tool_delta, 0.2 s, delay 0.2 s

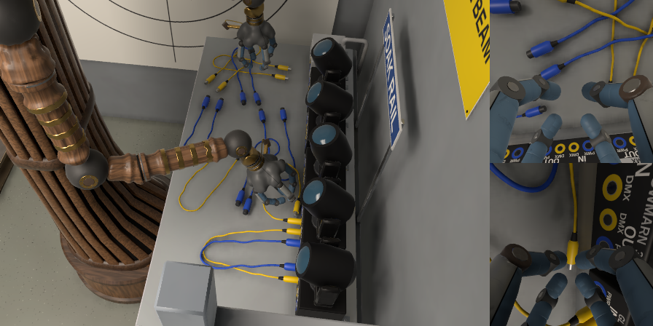R 154 1323 791, 56 82 -10, 49 -42 -77, 22, tips 0 -21 178, 20 0 177, 0 21 177, -21 0 177. L 67 1233 1308, 9 100 -3, -48 7 88, 43, tips 0 32 179, 31 0 178, 0 -31 178, -31 0 179. Base. Camera 1391, 1 82 57, 100 -2 0

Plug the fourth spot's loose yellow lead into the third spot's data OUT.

R504495542499501501494t500504498i494500497m500495497r505500498 L500500500500500500499t500500500i500500500m500500500r499500500 B500500500
